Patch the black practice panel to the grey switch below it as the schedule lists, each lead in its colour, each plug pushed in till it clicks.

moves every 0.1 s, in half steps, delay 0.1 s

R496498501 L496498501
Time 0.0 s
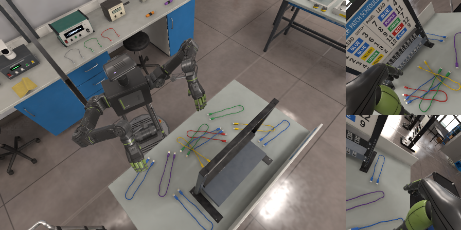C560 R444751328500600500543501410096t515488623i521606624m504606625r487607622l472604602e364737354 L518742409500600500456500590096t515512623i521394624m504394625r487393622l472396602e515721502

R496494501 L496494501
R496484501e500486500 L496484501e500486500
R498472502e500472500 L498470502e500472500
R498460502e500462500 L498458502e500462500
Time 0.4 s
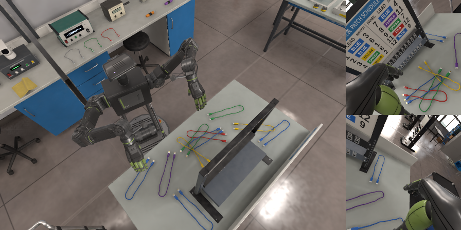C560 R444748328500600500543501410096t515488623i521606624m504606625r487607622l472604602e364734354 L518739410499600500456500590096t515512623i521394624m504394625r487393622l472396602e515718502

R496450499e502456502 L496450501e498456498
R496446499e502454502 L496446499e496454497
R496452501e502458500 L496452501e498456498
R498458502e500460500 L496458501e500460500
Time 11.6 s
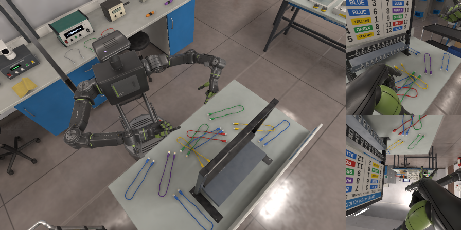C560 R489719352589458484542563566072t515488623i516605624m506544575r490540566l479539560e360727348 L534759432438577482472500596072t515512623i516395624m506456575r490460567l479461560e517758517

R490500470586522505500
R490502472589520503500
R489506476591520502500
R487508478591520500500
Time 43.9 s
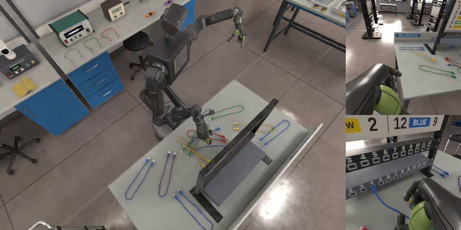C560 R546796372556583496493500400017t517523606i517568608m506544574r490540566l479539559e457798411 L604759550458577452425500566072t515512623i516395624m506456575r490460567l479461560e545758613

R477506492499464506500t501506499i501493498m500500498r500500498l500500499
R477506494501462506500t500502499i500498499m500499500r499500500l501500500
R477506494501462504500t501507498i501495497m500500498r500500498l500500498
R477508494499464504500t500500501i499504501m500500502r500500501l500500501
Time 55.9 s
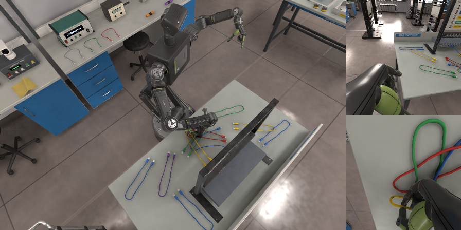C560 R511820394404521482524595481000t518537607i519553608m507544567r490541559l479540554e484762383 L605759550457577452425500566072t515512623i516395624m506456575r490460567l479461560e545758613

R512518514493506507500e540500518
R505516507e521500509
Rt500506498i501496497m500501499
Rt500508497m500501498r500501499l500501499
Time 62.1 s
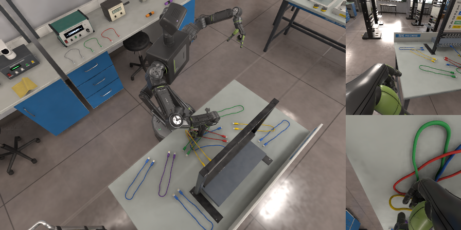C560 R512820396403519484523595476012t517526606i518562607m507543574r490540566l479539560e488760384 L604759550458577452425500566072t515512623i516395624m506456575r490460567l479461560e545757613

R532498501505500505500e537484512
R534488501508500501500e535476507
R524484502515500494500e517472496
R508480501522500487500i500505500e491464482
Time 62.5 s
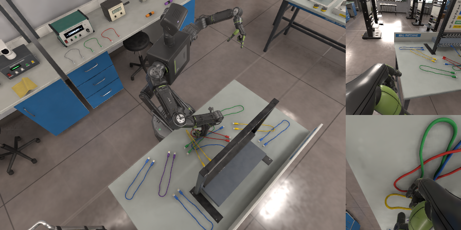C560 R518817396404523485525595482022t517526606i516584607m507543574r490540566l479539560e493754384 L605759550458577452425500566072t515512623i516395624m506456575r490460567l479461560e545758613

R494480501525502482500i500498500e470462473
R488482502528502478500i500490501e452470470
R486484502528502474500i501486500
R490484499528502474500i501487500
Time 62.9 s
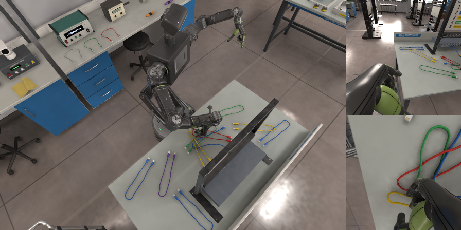C560 R517814396409541492541591499019t517526606i516576608m507543574r490540566l479539560e483747378 L604759550458577452425500566072t515512623i516395624m506456575r490460567l479461560e545758613

R490486499528502476500
R488486498528502474500
R488486498528502474500
R488486498528502474500i500499500
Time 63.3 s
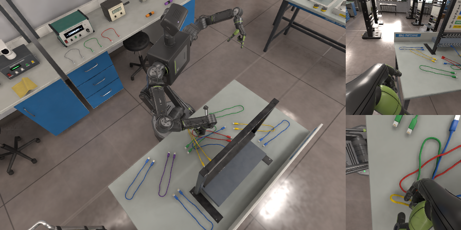C560 R516812397419558503558580517015t517526606i517568608m507543574r490540566l479539560e470746374 L605759550457577452425500566072t515512623i516395624m506456575r490460567l479461560e545758613

R488486500528502474500
R488486498528502476500
R488488498528502476500
R488488498528502474500
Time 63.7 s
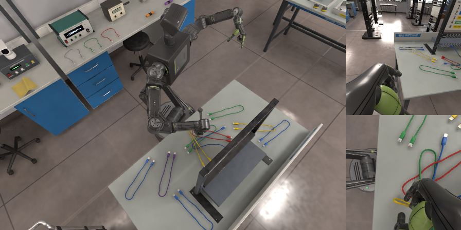C560 R514809397431570517571563531014t517526606i517567608m507543574r490540566l479539560e458745373 L604759550458577452425500566072t515512623i516395624m506456575r490460567l479461560e545758613

R486488498528502474500
R486488498528502474500
R488488500528502474500
R488488500528502476500
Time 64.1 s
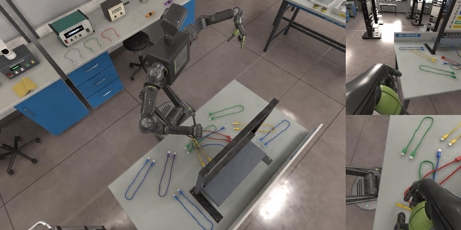C560 R512807398446577533582540541014t517526606i517567608m507543574r490540566l479539560e447744374 L604759550458577452425500566072t515512623i516395624m506456575r490460567l479461560e545758613

R488488498530502476500
R488490498530502474500
R488490498528502476500
R490490499524502477500
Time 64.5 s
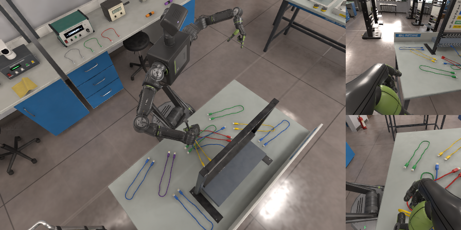C560 R511805398461577550588514546014t517526606i517567608m507543574r490540566l479539560e440744375 L604759550458577452425500566072t515512623i516395624m506456575r490460567l479461560e545758613

R492494499519502483500
R496496501512500490500
R498498502507500495500
R498498500
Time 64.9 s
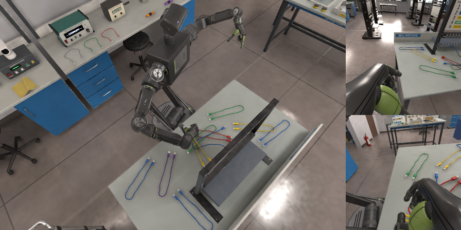C560 R510804398469575558589502546014t517526606i517567608m507543574r490540566l479539560e438744376 L604759550458577452425500566072t515512623i516395624m506456575r490460567l479461560e545758613

hold
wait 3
Rt500499501i499501502
Rt501494509i498509511
Rt501481517i498523517
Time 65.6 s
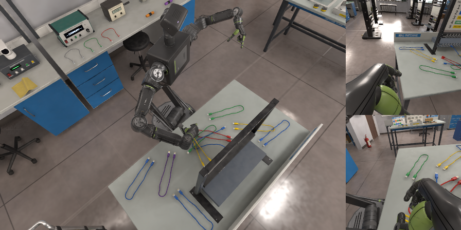C560 R510804398469575558589502546017t517525609i516570611m507543574r490540566l479539560e438744376 L604759550458577452425500566072t515512623i516395624m506456575r490460567l479461560e545758613

Rt500470516i498531514
Rt499471508i501525505
Rt499479501i501512500
Rt498490498i501505498
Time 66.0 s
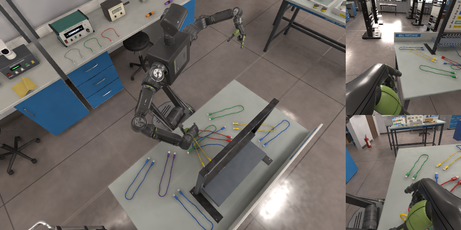C560 R510804398469575558589502546064t517492624i515600625m507543574r490540566l479539560e438744376 L604759550458577452425500566072t515512623i516395624m506456575r490460567l479461560e545758613

hold
hold
Rt499499500
Rt499515501i499492500
Rt500518502i500489500
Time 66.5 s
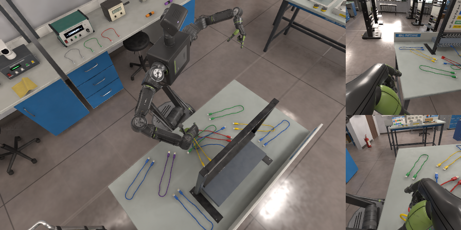C560 R510804398469575558589502546069t515488623i515601625m507543574r490540566l479539560e438744376 L604759550458577452425500566072t515512623i516395624m506456575r490460567l479461560e545758613

Ri500490500
Rt500502500i500495500
Rt500506500i500495500m500500499r500500499
Rt500502500i500498500m499500500r499500500
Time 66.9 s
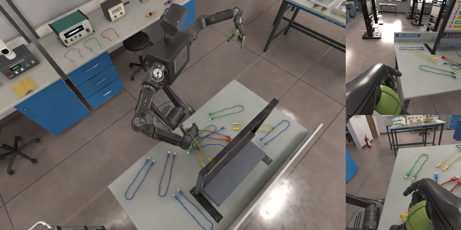C560 R510804398469575558589502546048t515504625i515590626m507543574r490540566l479539560e438744376 L604759550458577452425500566072t515512623i516395624m506456575r490460567l479461560e545758613

Rt500504500i500497500r500500501
Rt500505500i500494500r500501500
Rt500501500i500498500r501500500
Rt500504500i500496500m501500500r500500499
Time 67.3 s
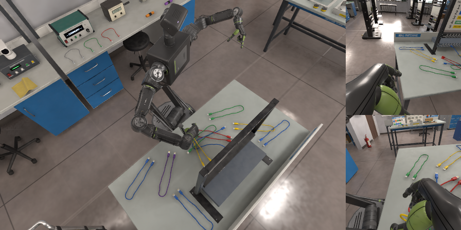C560 R510804398469575558589502546038t515510625i515583626m506543574r490540566l479539560e438744376 L604759550458577452425500566072t515512623i516395624m506456575r490460567l479461560e545758613

Rt500498500i500502500r500499500
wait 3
Rr500501500
R498496498500502500500t500508500i500491500
R495488493498506500500t500511500i500489500
R488474486498512500500i500489500
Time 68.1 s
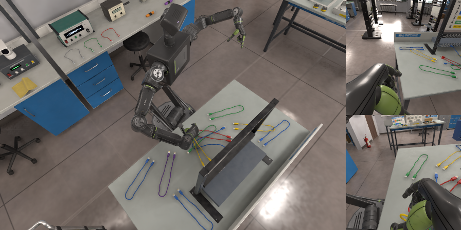C560 R510803397470575558590502544032t515514625i515578626m507543574r490540566l479539560e437743376 L604759550458577452425500566072t515512623i516395624m506456575r490460567l479461560e545758613

R482458475498522498500t500509500i500489500
R477444466498530498500t500509500i500494500
R473438462498534498500t500504500i500497500
R472436459500534498500t500504499i500493499
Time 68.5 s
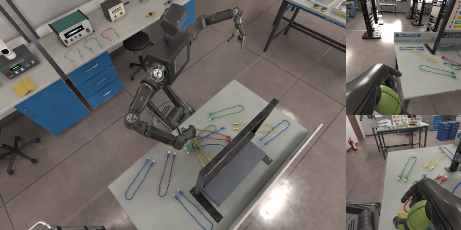C560 R506792391483576562597501525018t515524625i515569626m507543574r490540566l479539560e425735379 L604759550458577452425500566072t515512623i516395624m506456575r490460567l479461560e545758613

R474434460500534498500t500502500i500498500
R474434460498536498500t500505499i500494499
R474434460498536500500t500501500i500502500
R474434460500536500500
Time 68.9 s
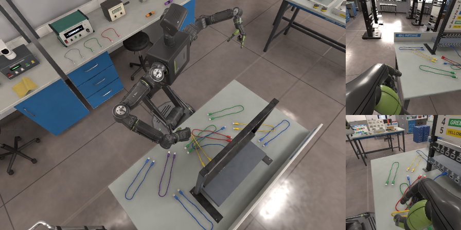C560 R501778382501577564600500499012t515527624i515565625m507543574r490540566l479539560e414724385 L604759550458577452425500566072t515512623i516395624m506456575r490460567l479461560e545758613

R475434462502534500500
R475436462500534500500
R475440462500534500500
R479446466500528500500e471480530
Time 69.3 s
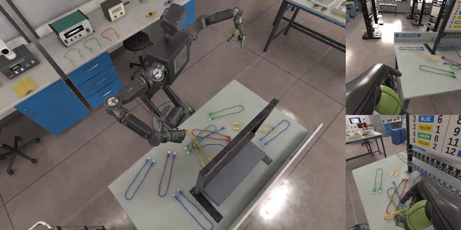C560 R496765374517577562596500473014t515526624i515567625m507543574r490540566l479539560e405717393 L604759550458577452425500566072t515512623i516395624m506456575r490460567l479461560e545758613

R485462478500520500500e481492519
R492478487500512500500
hold
hold
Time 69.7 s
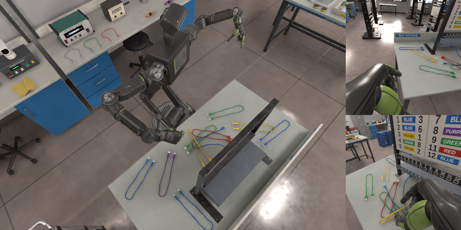C560 R494759370524577560593500463014t515526624i515567625m507543574r490540566l479539560e403715396 L604759550458577452425500566072t515512623i516395624m506456575r490460567l479461560e545757613

hold
hold
B500498499
B500493493
B500484483
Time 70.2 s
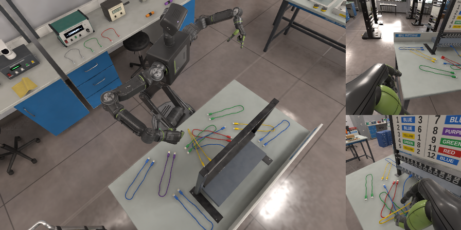C560 R493759370524577559593500463014t515526624i515567625m507543574r490540566l479539560e401715396 L604759548457576452425500567072t515512623i516395624m506456575r490460567l479461560e545757611

B499473473
B499464464
B499456456
B498450450
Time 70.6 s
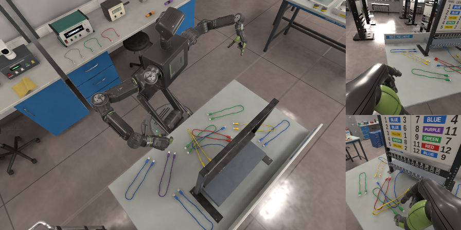C560 R471759356530577557589500453014t515526624i515567625m507543574r490540566l479539560e383715392 L600759523453577457433500574072t515512623i516395624m506456575r490460567l479461560e548757592

B497445445
B497441440
B497439438
B497438438
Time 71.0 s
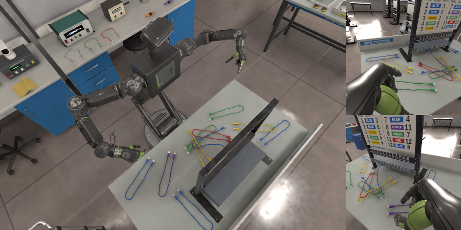C560 R430759340539577551579500439014t515526624i515567625m507543574r490540566l479539560e350715390 L587759481446577466447500585072t515512623i516395624m506456575r490460567l479461560e547757558

B497440439
B497442441
B497447446
B498452452
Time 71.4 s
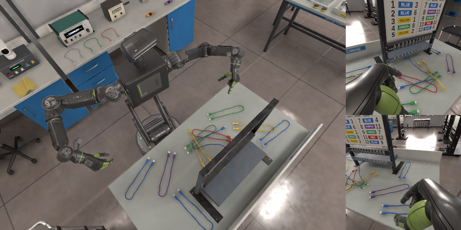C560 R387759330548577543567500426014t515526624i515567625m507543574r490540566l479539560e317715395 L566758441441577476462500593072t515512623i516395624m506456575r490460567l479461560e541757525

B498460459
B499468468
B500477477
B500487487
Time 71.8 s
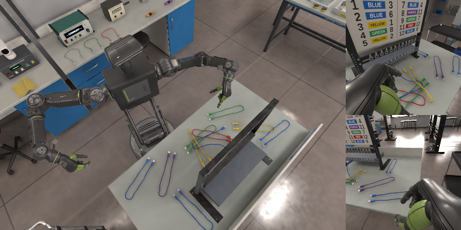C560 R361759329552577538559500419014t515526624i515567625m507543574r490540566l479539560e299715400 L551758421439577482472500596072t515512623i516395624m506456575r490460567l479461560e535757506

hold
hold
hold
hold
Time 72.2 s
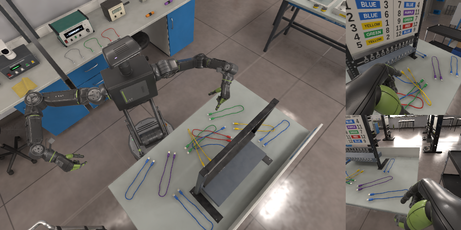C560 R361759329552577537559500419014t515526624i515567625m507543574r490540566l479539560e297715400 L551759420438577482473500596072t515512623i516395624m506456575r490460567l479461560e534757505

hold
R496500497
hold
hold
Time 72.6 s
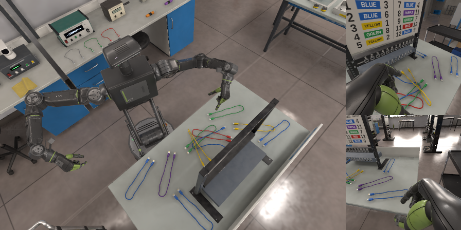C560 R360759329552577537559500419014t515526624i515567625m507543574r490540566l479539560e297715400 L550759420438577482473500596072t515512623i516395624m506456575r490460567l479461560e534757505

hold
L501504496500496500500t500491501i499509501
L500510490500488500500t500488501i499511501
L497520481500478500500t500487501i500513501
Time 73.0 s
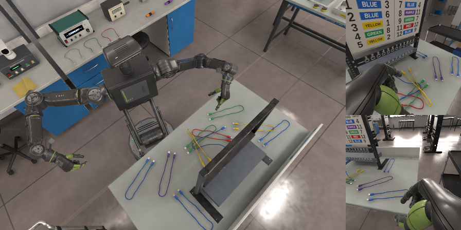C560 R360759329552577537559500419014t515526624i515567625m507543574r490540566l479539560e297715400 L550760419439577480469500595060t515505624i515403625m506456575r490460567l479461560e534758506

L496526473500470500500t500488500i500513500
L493530467500466500500t500487500i500513500
L491532464500464500500t500487500i500512500
L491532464498464500500t500488500i500513500
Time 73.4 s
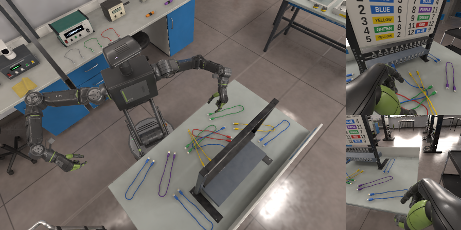C560 R360759329552577537559500419014t515526624i515567625m507543574r490540566l479539560e297715400 L549766412445577466447499585037t515490624i515418625m506456575r490460567l479461560e529763508

L489532464498464500500t500489500i500512500
L490532462500464498500t500491500i500511500e488504512
L490534462500462500500t500491500i500505500e493498509
L488532462500462500500t500502500i500501500r500499499
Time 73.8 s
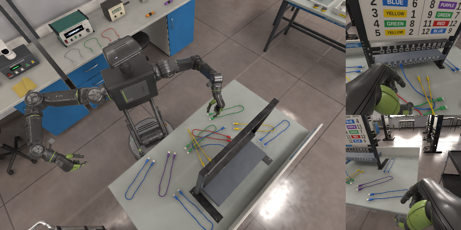C560 R360759329552577537558500419014t515526624i515567625m507543574r490540566l479539560e297715400 L547774403457577453426499567019t515478624i515431625m506457574r490460567l479461560e526765510

L487532464498464500500t501492498i501510498m500500499r500499498l500500499
L490532462498464500500t500497500i500502500m500500499r500499500
L490532462500462500500t501487497i501511497m500500499r500500499
L490532460500462500500t499500501i499497501m500500501r500500501l501500500e518520462
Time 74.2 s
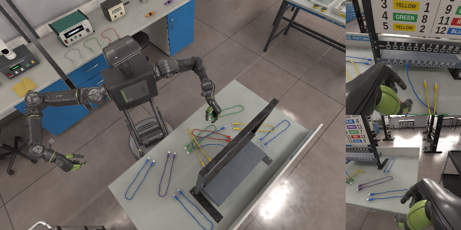C560 R360759329552577537558500419014t515526624i515567625m507543574r490540566l479539560e297715400 L545782395471577443411499545011t516472624i516436625m506457573r490459566l478461559e528767506

L490532460498462500500t500493498i501508498m500500499r500500499e515528452
L490532462500462500500t499505502i499494502m500500501r500500501
L490530462500462500500t500503501
L492532460500464500500
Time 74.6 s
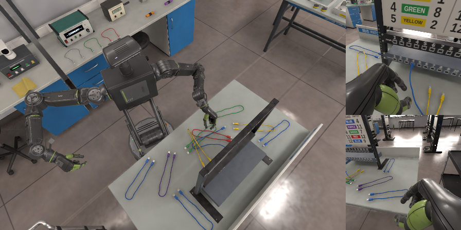C560 R360759329552577537559500419014t515526624i515567625m507543574r490540566l479539560e297715400 L543789386488577437402500518011t515472624i515435625m506457574r490460566l479461559e529776494

L490534460500464500500
L488532460500462500500t500501500
L488532460500462500500e465556414
L490534460500464500500e462546415
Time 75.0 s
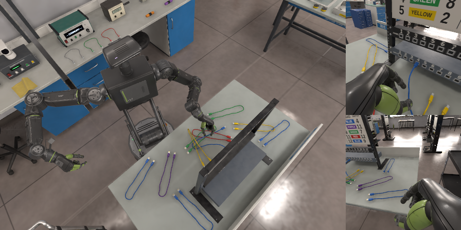C560 R360759329552577537559500419014t515526624i515567625m507543574r490540566l479539560e297715400 L541796377506577436400499490014t515473624i515433626m506457574r490460566l479461559e523790475

L490534458500464500500e458542417
L488536456500464500500e452536414
L487534454500464500500e453528412
L487532452500462500500e453518412
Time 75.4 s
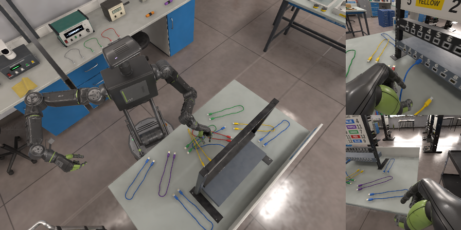C560 R360759328552577537558500419014t515526624i515567625m507543574r490540566l479539560e297715400 L539804367523577440407500464014t515474624i515433626m506457574r490460566l479461559e513797457

L487530450500462500500
L488530448500464500500
L487534450500466500500
L489540452498468500500
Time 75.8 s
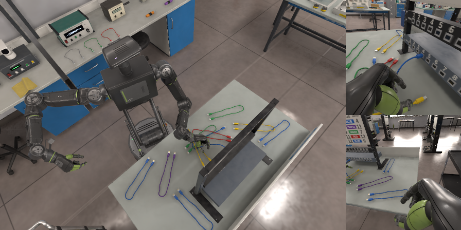C560 R360759328552577537558500419014t515526624i515567625m507543574r490540566l479539560e297715400 L536811356538577449420500440014t515474624i515433626m506457574r490460566l479461559e502798438

L490546458498470500500
L492538471500478500500
L496524483500488500500
L499510496
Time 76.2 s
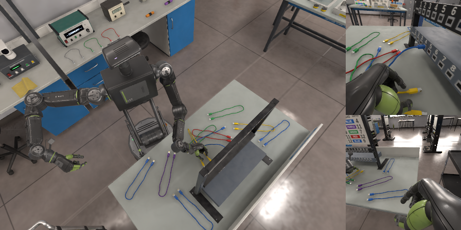C560 R360759328552577538559500419014t515526624i515567625m507543574r490540566l479539560e297715400 L535819349547577456431500427014t515474624i515433626m506457574r490460566l479461559e494796427

L500502502500498502500
hold
L502498502500500500500
L504500503
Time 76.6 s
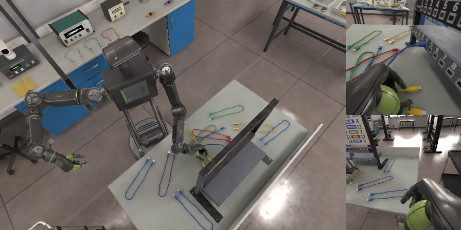C560 R360759328552577537558500419014t515526624i515567625m507543574r490540566l479539560e297715400 L535820349547577456432500427014t515474624i515433626m506457574r490460566l479461559e494796426

L516506502500506500500
L530514501500510500500
L546522501500514500500
L552530502500518500500e535500525
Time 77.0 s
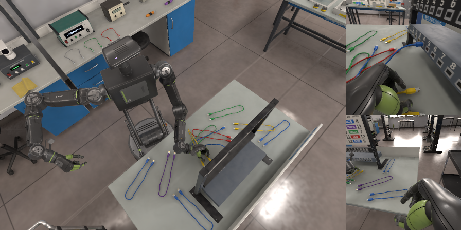C560 R360759328552577537559500419014t515526624i515567625m507543574r490540566l479539560e297715400 L541823348544577454427500431014t515474624i515433626m506457574r490460566l479461559e497796429

L540530502498514500500e527500520
L522526501498508500500
L508520501
L504514503
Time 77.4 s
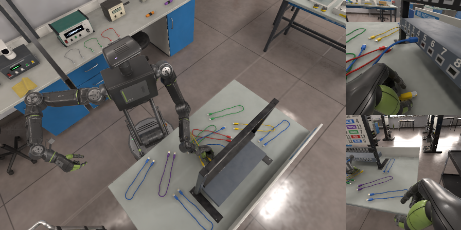C560 R360759328552577537558500419014t515526624i515567625m507543574r490540566l479539560e297715400 L546828348541576450423500437014t516474624i515433626m506457574r490460566l479461559e501796432

hold
L502510502
hold
Lt498500500i499499500
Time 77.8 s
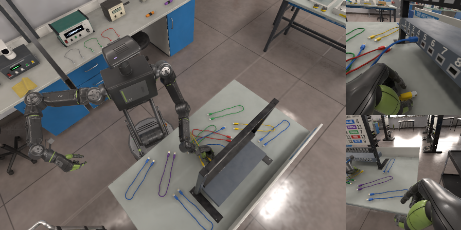C560 R360759329552577537559500419014t515526624i515567625m507543574r490540566l479539560e297715400 L546829348541576449423500437014t516474624i516433626m506457574r490460566l479461559e501796432

hold
L502502502
L502496502t498495500i499505500
L500494502t499495500i500505500
Li500506500
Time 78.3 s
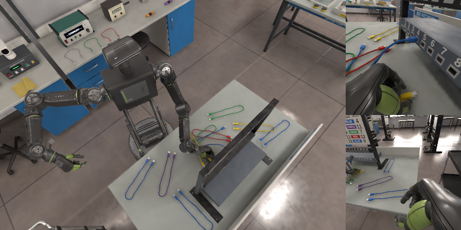C560 R360759328552577538558500419014t515526624i515567625m507543574r490540566l479539560e297715400 L546828348541576450423500437009t515471624i515436626m506457574r490460566l479461559e501796432

Lt500495500i501506500
Lt500496500i501505500
L502498502t500496500i501505500
Lt500497500i500502500
